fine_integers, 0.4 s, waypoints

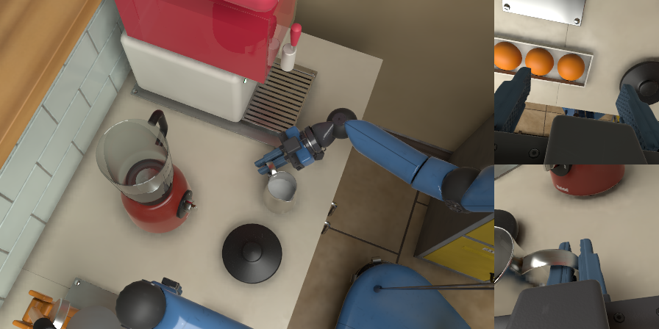R 636 -205 66, 66 66 -36, 71 -70 1, 10. L 683 215 252, 0 0 -100, 0 -100 0, 94. Camera 510 218 1288, 13 -32 -94, -93 -37 0
63592,-20476,6551,-21073,-8846,-14492,1003,68252,21495,25249,31413,20,-12,9400

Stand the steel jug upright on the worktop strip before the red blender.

65671,-20518,22247,-22498,-6816,-15449,0,68240,21527,25255,31411,21,-4,9400
